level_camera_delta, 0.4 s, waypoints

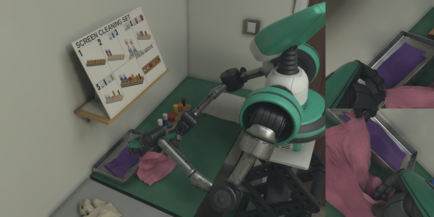R -14 1011 1078, 9 100 -4, -92 10 37, 9, tips 15 34 124, 24 57 125, 6 58 125, -10 40 66, -21 39 60. L -147 933 986, -6 100 6, 74 8 -67, 0, tips 16 -46 122, 24 -57 125, 6 -55 124, -10 -43 56, -22 -42 51. Base. Camera 1029, -3 57 82, 100 5 0

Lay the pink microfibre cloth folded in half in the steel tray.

R500500500500500500491t500505500i500493500m500494500r500500499l500500500 L500500500t501489495i497509497m500506497r500501500l501501501 B500500500
